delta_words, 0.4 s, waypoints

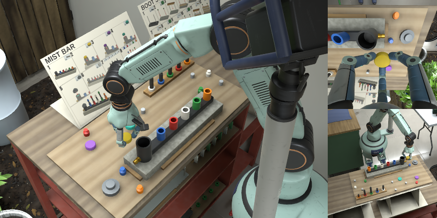R -122 915 738, -1 100 0, -95 -1 -31, 34, tips 0 -25 146, 21 12 146, -21 12 146. Base. Camera 1082, 0 73 68, 100 0 0

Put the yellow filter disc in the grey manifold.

R right 56 up 4 away 6 tipright 1 close 15t500509497i488493495m511494496 B500500500
